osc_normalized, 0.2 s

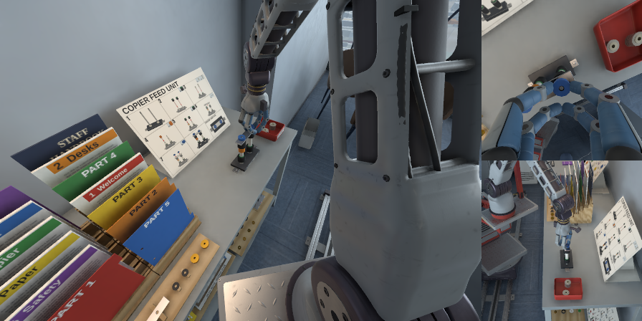R 851 38 152, 1 0 -100, 40 -91 0, 21, tips 19 -18 147, 18 19 147, -18 7 143, -18 -7 143. Head -9 47. Camera 307 177 574, 67 -11 -73, -16 -99 0

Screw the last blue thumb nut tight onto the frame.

[-0.006, 0.049, 0.000, 0.008, -0.007, -0.702, 0.90, 0.000, 0.000, 0.000, 0.000, 0.000, 0.000, 0.000, 0.000, 0.000, 0.000, 0.000, 0.000, 0.000, 0.000]
